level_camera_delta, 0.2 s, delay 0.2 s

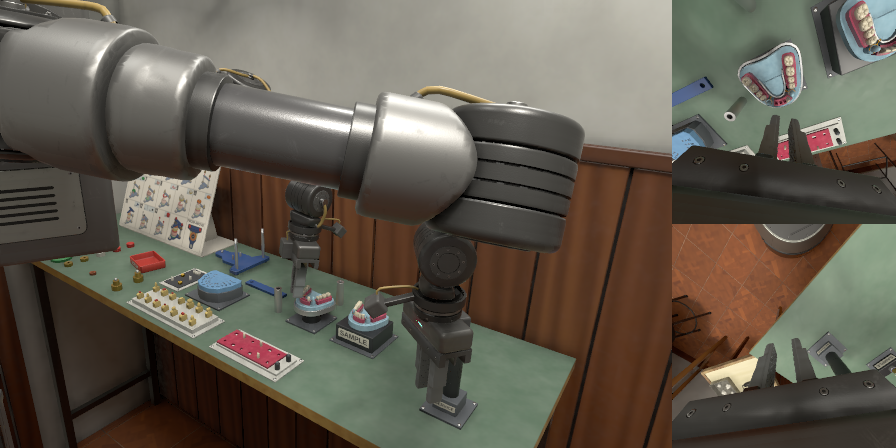R 142 449 583, 0 100 1, -31 -1 95, 23. L -72 493 953, -12 99 -4, 29 -1 -96, 14. Base. Camera 587, 1 34 94, 100 -2 0

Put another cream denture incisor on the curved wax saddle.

R500500500 L447500470483396519500 B500500500
